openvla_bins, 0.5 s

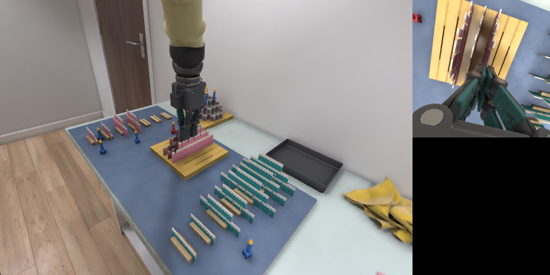R -54 -17 610, -4 84 54, 69 42 -60, 1. Camera 1229, 6 -85 -53

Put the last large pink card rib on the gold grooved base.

129 135 134 125 126 130 0
